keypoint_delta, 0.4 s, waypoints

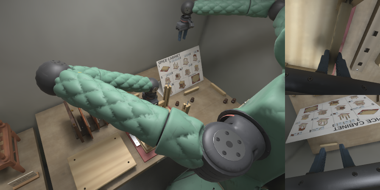R 292 624 1128, 0 100 0, -85 0 -53, 34. L 54 863 667, 0 100 -1, -53 0 85, 17. Base. Camera 998, 1 74 67, 100 -1 0

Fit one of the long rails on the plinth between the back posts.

R499500500 L500552499510500487491500516
